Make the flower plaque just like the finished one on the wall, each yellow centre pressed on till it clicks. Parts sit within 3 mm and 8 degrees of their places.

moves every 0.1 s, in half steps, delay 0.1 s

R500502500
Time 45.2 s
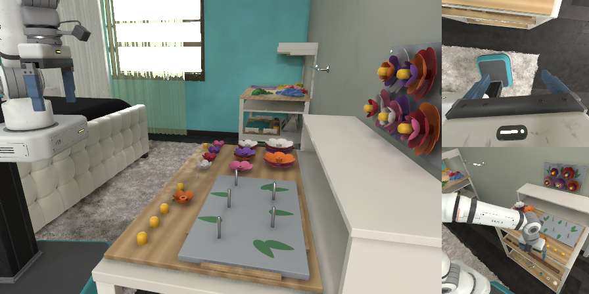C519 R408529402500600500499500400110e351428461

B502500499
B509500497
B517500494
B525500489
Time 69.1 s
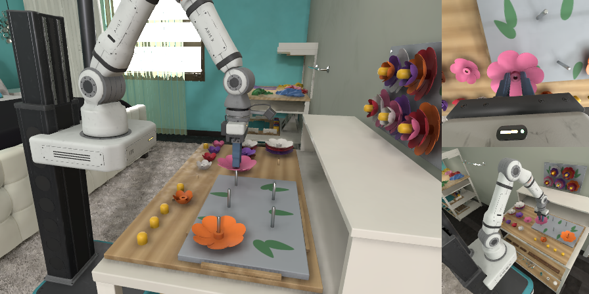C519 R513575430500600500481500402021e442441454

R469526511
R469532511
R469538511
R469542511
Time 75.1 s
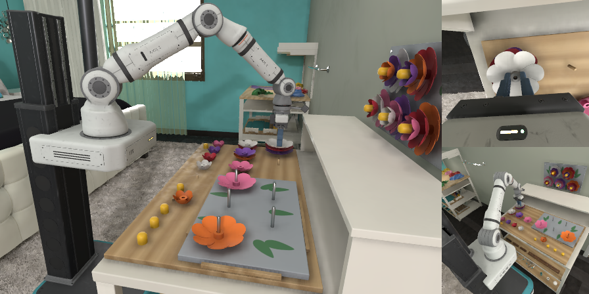C519 R561586513500600500482500402020e471469495

R416498479
R412484451
R406484420
R402496397497506518500
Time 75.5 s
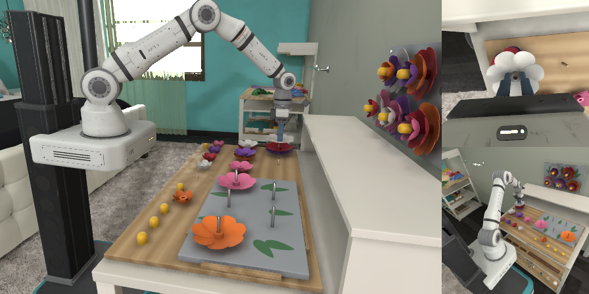C519 R560579511500600500482500402020e469465494

R399510392497510515500
R401522391497512515500
R403528392498514517500
R404530393498514517500
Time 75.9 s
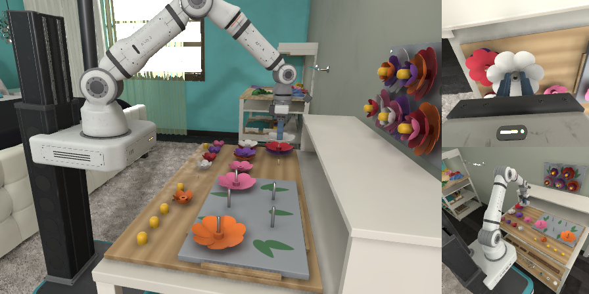C519 R555573490501600500476500403020e463456483

R406530397497512515500
R406528400499510514500
R407528401502510515500
R408528403502510515500
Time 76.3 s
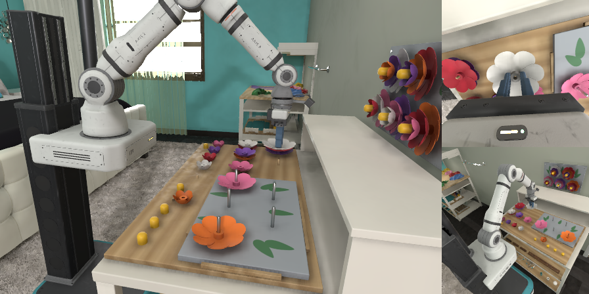C519 R550573467500600500467500405020e460452472

R410530407502510515500
R411530408502510515500
R412528410502510515500
R413530412503514514500
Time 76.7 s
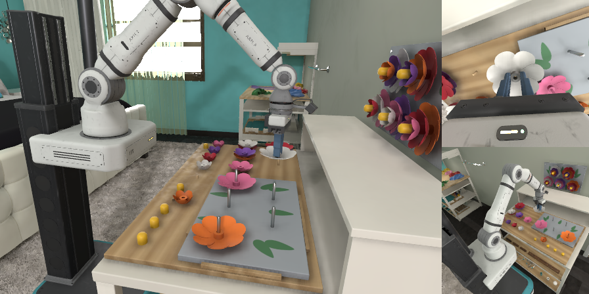C519 R545573445500600500460500408020e458451461

R415530415503516514500
R416532417505512513500
R415536424505506513500
R421540446
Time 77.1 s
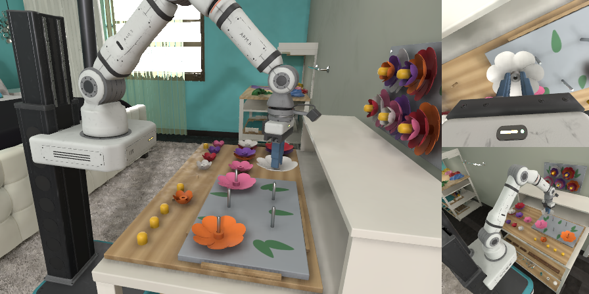C519 R540573422500600500452500413020e456452450

R430544474
R436542502
hold
hold
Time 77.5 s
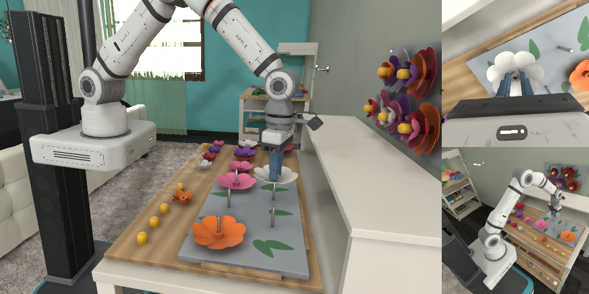C519 R537575410500600500451500413020e455454444

R440532528
hold
hold
R439538526
R439544526
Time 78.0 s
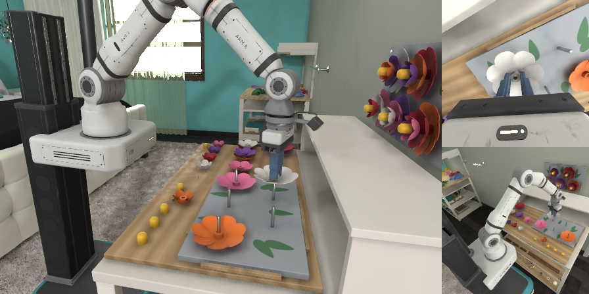C519 R537575410500600500451499413020e455454444

R437548527
R437550527
R437556527
R439562526
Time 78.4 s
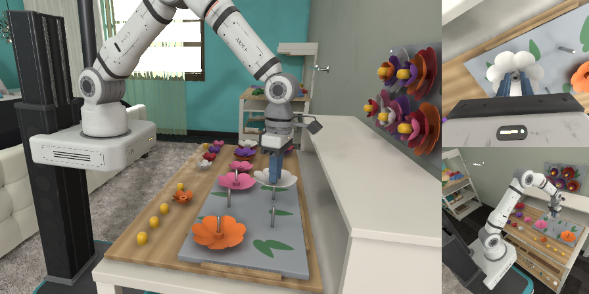C519 R537578410500600500451499413020e456455443

R437566527
R437566527
R437564527
R437564527
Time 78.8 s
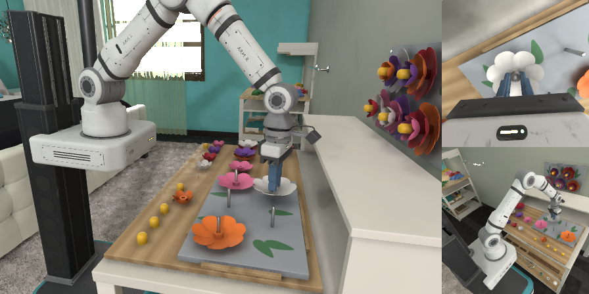C519 R537584410500600500451500413020e459458442

R437560527
R437552527
hold
R438536529
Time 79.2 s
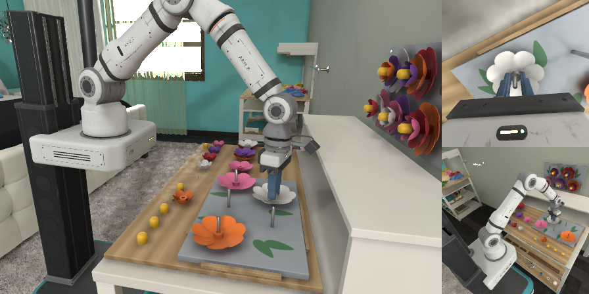C519 R537590410500600500451499413020e461461441

hold
R435534528
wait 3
R435534528
hold
hold
R435534528508500514510
R435534528508500514507
hold
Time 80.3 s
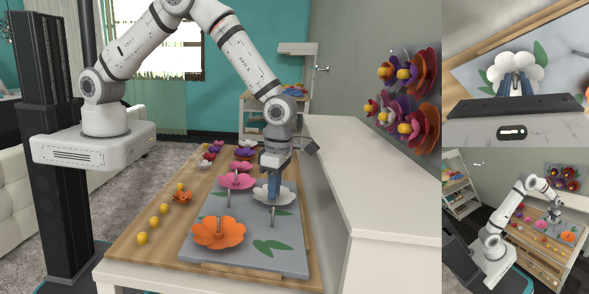C519 R537590410500600500451500413020e461461441

hold
hold
hold
hold
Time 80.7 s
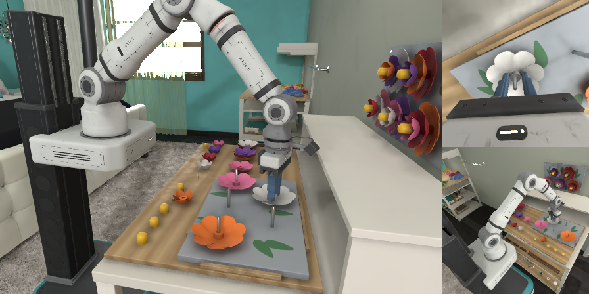C519 R537590410500600500451500413027e461462441

hold
R435522528
R437502527
R438474529
R441450534
R444454560508498514500
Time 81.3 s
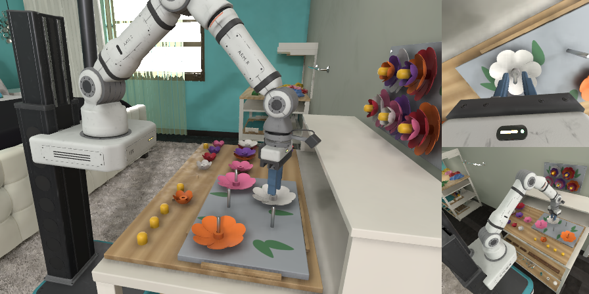C519 R537583410500600500451500413027e458458442

R452486594505494513500
R460516620505490513500
R464526627505490513500
R460528624506490515500
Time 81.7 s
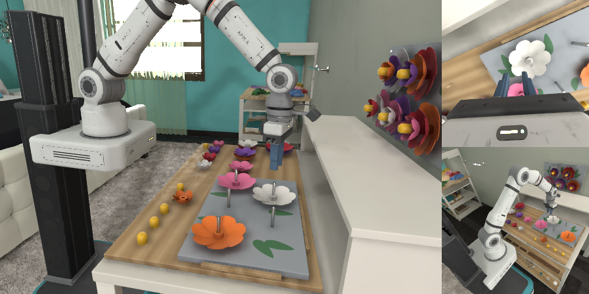C519 R540572423500600499454500411027e455451451

R461528621503490514500
R461530621503490514500
R459530618503490514500
R459530613502490515500
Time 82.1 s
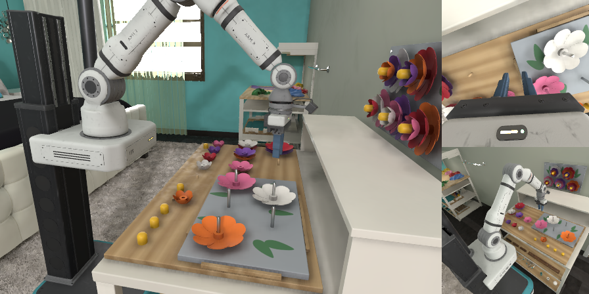C519 R545572446500600499461499408027e457451462

R459530613502490515500
R458530612502490515500
R456530608501490513500
R454532605499490514500
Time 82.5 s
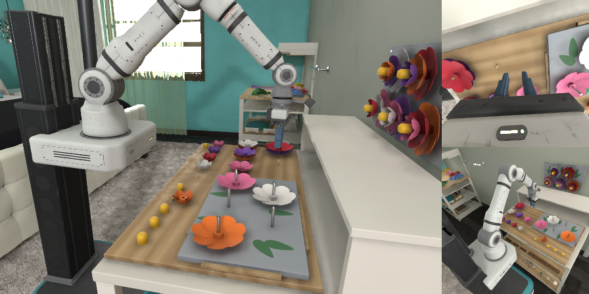C519 R551573469499600500468499405027e461452473

R455532602499490514500
R454536600498488517500
R453538599498486517500
R449552592498486517500
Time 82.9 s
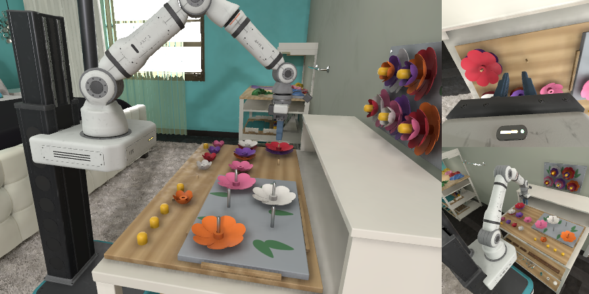C519 R555573492500600499476499403027e464456484

R444574578496492516500
R437590555
R430596522
R424582495497500518500
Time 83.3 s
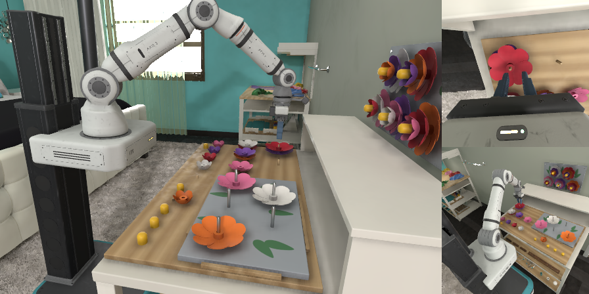C519 R560579512500600499482499402027e469464494

R420560486
R419546484
hold
hold
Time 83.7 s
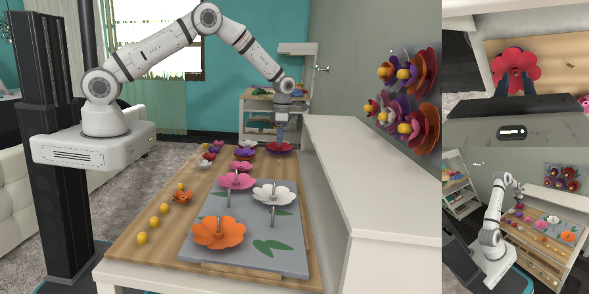C519 R560585514500600500482500402027e471468495

hold
R415550480
R415562480
R413568481
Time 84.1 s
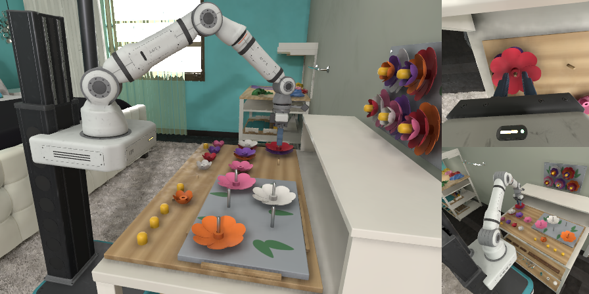C519 R560586513500600500482500402027e471468495

R414566482493500520500
R414556482
hold
hold
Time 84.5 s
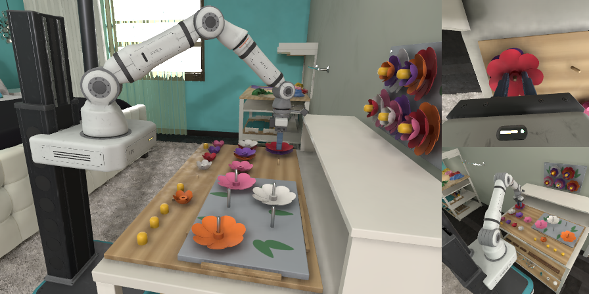C519 R560590513500600500482500402027e473471496

R414542482495500519485
hold
hold
hold
hold
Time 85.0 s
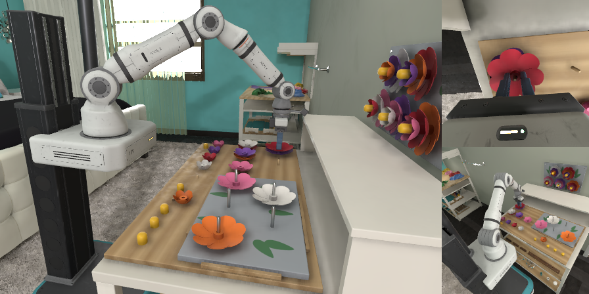C519 R560590513500600500482500402021e473471496

hold
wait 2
R417520483
R418494482
R416462474
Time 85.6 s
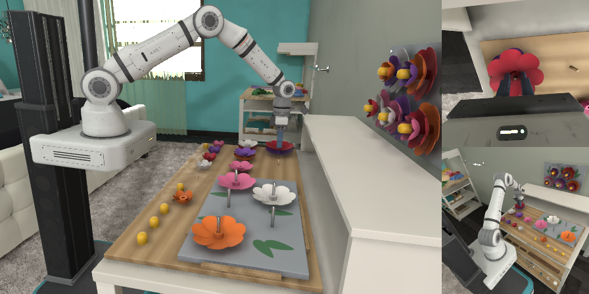C519 R561587513500600500482500402020e472470496

R415448461494502517500
R407464431497504518500
R402492402497506518500
R402514385498510517500
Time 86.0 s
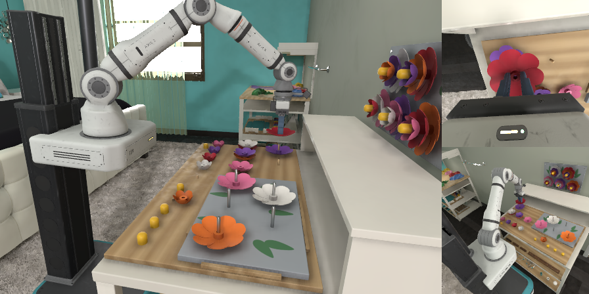C519 R559572505500600500480500402020e466460492

R402524385497512515500
R403528387497512515500
R405528391497512515500
R406530392498510517500
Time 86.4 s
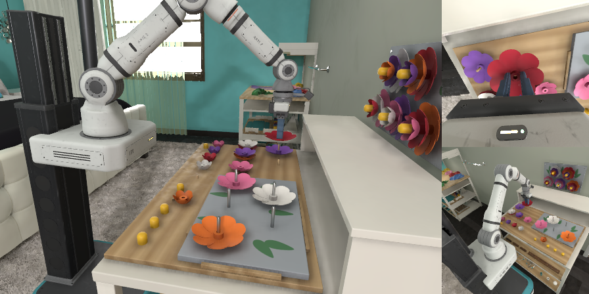C519 R554570481500600500472500404020e461453480

R408528396499510514500
R409528398501510513500
R408526400502510515500
R411526401502510515500
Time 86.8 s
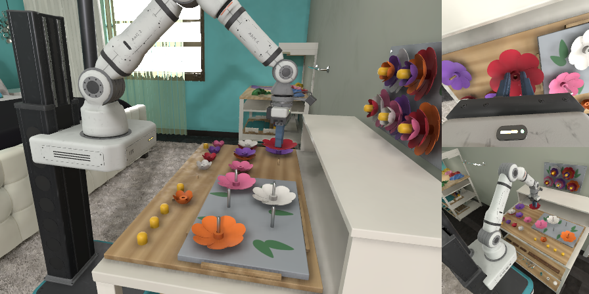C519 R548570458500600500465500406020e458450469

R412528403502510515500
R412528407502510512500
R413528409502510512500
R414528411503510514500
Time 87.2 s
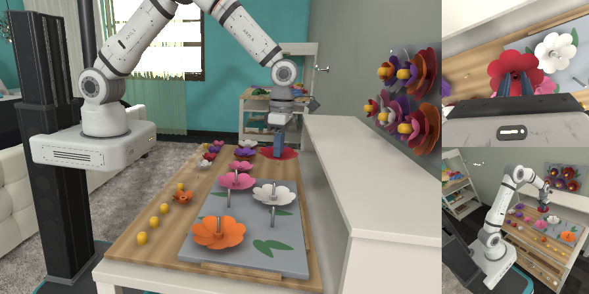C519 R543570434500600500458500409020e456450458

R415530412505510513500
R416532414505510513500
R417530416507510512500
R418532420507512512500
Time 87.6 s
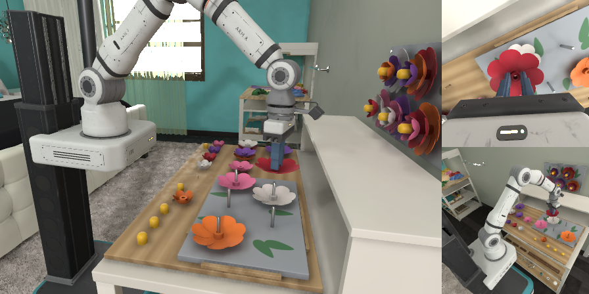C519 R538570411500600500451500413020e453451447

R419534422508514514500
R421540426508512514500
R421550435510510513500
R427560461
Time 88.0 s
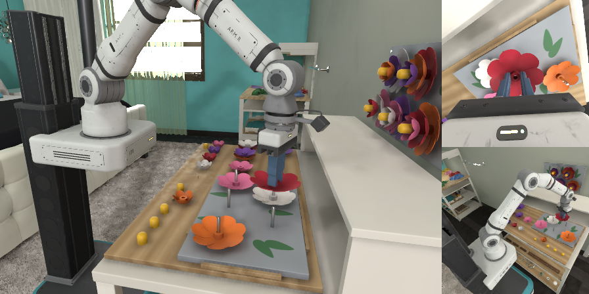C519 R533571388500600500444500417020e452456435

R432566490
R438560517
hold
hold
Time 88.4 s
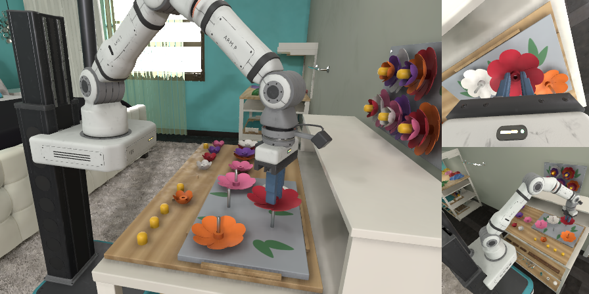C519 R531575379500600500442500418020e452461428

hold
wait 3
R442540540
hold
R440540541
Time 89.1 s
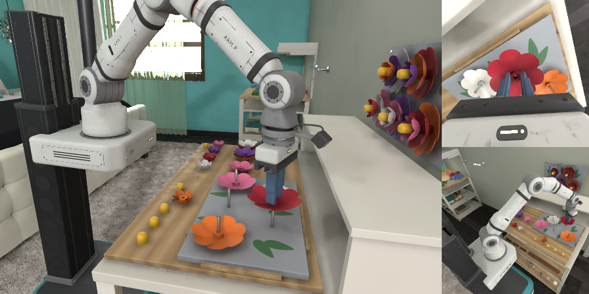C519 R531575379500600500442500418020e452461428

hold
hold
R441544538511504515500
R440550539511506515500
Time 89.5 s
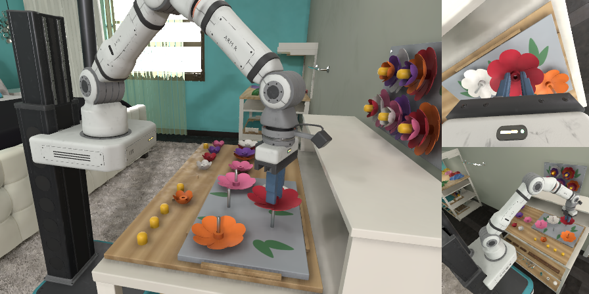C519 R531575380500600500442500418020e452461429

R440554539
R440556539
R440562539
R440570539
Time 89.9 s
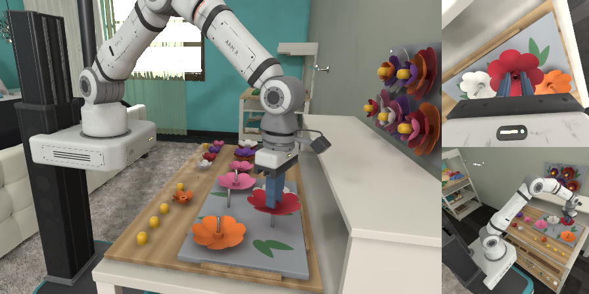C519 R531578379499600500440500420020e453462428

R438574540
R436574541
R436576541
R437574543
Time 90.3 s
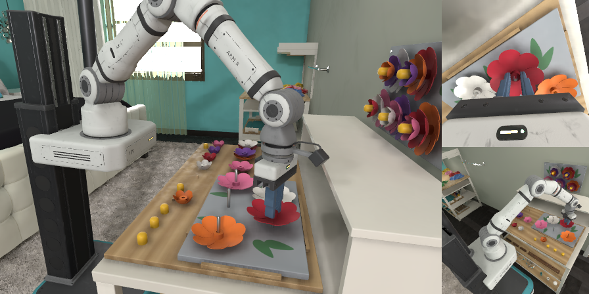C519 R531584379500600500440500420020e455465427

R437568543
R436562541
hold
hold
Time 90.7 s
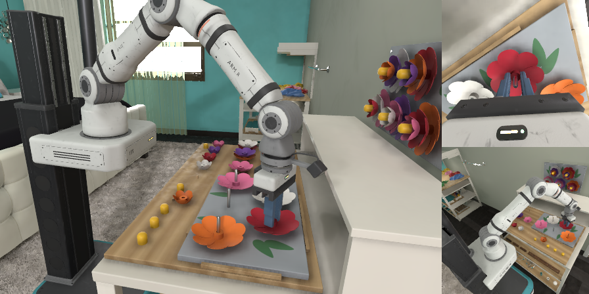C519 R531589379500600500440500420020e457468426

hold
hold
hold
R437542543512510514500
R437542543512516514500
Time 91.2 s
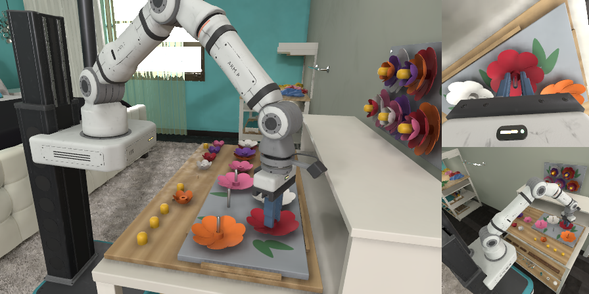C519 R531589379500600500440500420020e457468425

R436544541511512515500
R436544541511506515510
R437542543511502515507
R437542543
